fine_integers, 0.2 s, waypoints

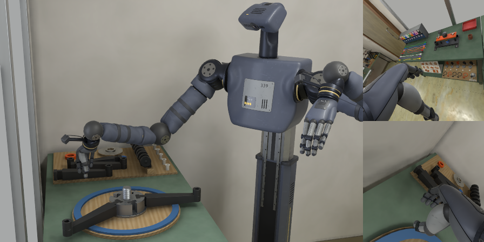R 504 -555 105, 3 2 -100, -45 -89 -3, 48, tips 15 15 124, 21 78 125, 4 78 126, -13 78 122, -28 81 109. L 440 329 384, 0 0 -100, -100 0 0, 96, tips 15 12 123, 21 -106 124, 4 -106 125, -13 -107 122, -28 -104 102. Base. Camera 1683 735 796, -79 -55 -27, -57 82 2
50420,-55505,10455,-30257,7245,-356,4758,1488,1542,12443,2091,7801,12517,396,7799,12555,-1291,7844,12206,-2770,8053,10926,43988,32948,38405,22210,-22210,0,9600,1505,1200,12308,2110,-10566,12423,399,-10620,12530,-1255,-10690,12154,-2815,-10437,10222,0,0,0

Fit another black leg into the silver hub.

46648,-60654,10540,-29932,9119,-256,4805,1546,1496,12452,2088,7792,12515,394,7743,12499,-1293,7825,12203,-2761,8054,10941,43983,32968,38404,22216,-22215,-9,9600,1503,1195,12310,2112,-10563,12425,399,-10616,12531,-1257,-10692,12153,-2816,-10434,10224,3,0,-1
